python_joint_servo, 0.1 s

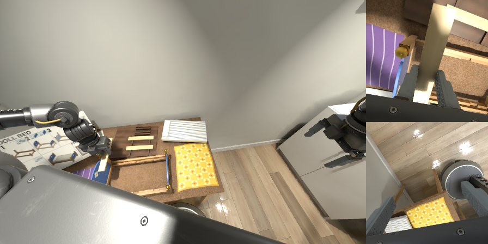R joints 127 54 -125 117 -78 17 47, 450 -397 423, 0 0 -100, -98 -18 0, 110. L joints 89 84 -117 125 -67 -16 -28, 295 491 217, 1 1 -100, 41 -91 0, 29. Torso joints 907. Base. Camera 124 20 818, 62 16 -77, 26 -97 0
right.servo_j([2.222, 0.950, -2.182, 2.037, -1.354, 0.298, 0.825])
right.gripper.move(0.110)
left.servo_j([1.557, 1.467, -2.045, 2.189, -1.163, -0.285, -0.489])
left.gripper.move(0.029)
torso.move(0.907)
base.move(0.000, 0.000, 0.000)

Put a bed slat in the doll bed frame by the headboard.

right.servo_j([2.221, 0.949, -2.182, 2.036, -1.353, 0.298, 0.825])
left.servo_j([1.483, 1.483, -2.072, 2.340, -1.127, -0.398, -0.395])
left.gripper.move(0.000)
